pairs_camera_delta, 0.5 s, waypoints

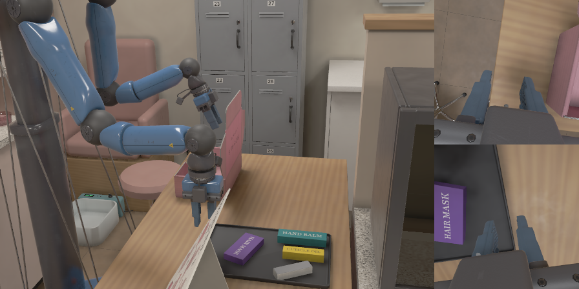R -31 195 1246, 4 92 38, -98 -5 21, 28. L -3 -78 1799, 43 87 25, -24 37 -89, 40. Base. Camera 730, -3 -93 -38

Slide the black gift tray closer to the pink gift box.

R: position x=+0 y=+26 z=+11 | L: position x=+0 y=+19 z=+9 | base forward=+0 left=+0 turn_left=+0.0
